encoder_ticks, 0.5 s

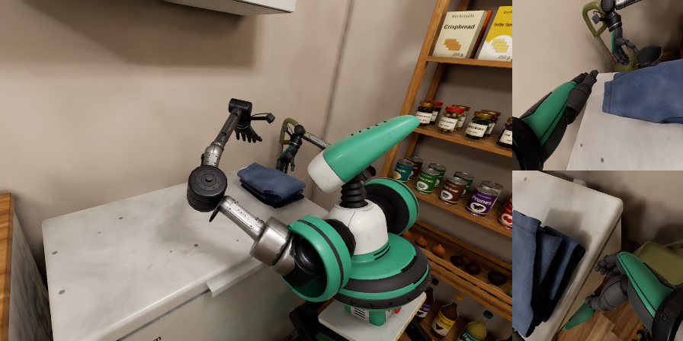R joints 113 45 -75 58 -65 102 -153, 601 -240 887, -69 45 -57, 71 26 -66, 57, tips 15 11 125, 21 83 126, 4 83 126, -12 84 122, -28 85 109. L joints 137 31 -80 81 105 -80 7, 586 31 1043, -1 3 -100, -65 76 3, 29, tips 56 -104 74, 27 -143 97, 4 -153 102, -18 -145 97, -40 -121 88. Torso joints 83. Base. Camera -138 620 1420, 67 -60 -44, -64 -77 8
3329,2561,1191,2712,1312,3208,304,57,15,11,125,21,83,126,4,83,126,-12,84,122,-28,85,109,3605,2399,1138,2975,3247,1136,2124,29,56,-104,74,27,-143,97,4,-153,102,-18,-145,97,-40,-121,88,83,0,0,2048

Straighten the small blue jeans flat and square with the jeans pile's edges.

3388,2563,1197,2766,1272,3224,341,96,15,-12,123,21,105,124,4,107,125,-12,107,121,-28,105,102,3550,2473,1170,3053,3270,1175,2043,29,55,-104,74,27,-143,97,4,-153,102,-18,-145,97,-40,-123,86,83,0,0,2048
